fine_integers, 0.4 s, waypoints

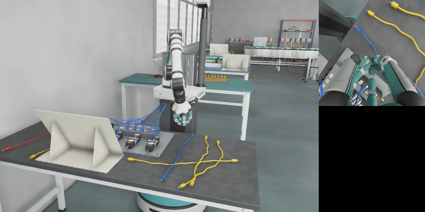R 503 256 965, -32 4 -95, 94 -11 -33, 10, tips 0 -15 147, 10 -4 146, 7 10 146, -7 10 146, -10 -4 146. Base. Camera 1888 733 1499, -87 -40 -29, -42 91 1
50333,25584,96464,-21441,-19143,3168,1006,0,-1509,14675,1040,-419,14614,716,960,14615,-701,977,14633,-994,-406,14596,0,0,0

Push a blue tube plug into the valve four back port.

49921,25652,95066,-21441,-19141,3175,805,0,-1163,14686,1139,-390,14691,701,1055,14672,-785,972,14659,-1198,-394,14713,-20,-17,0
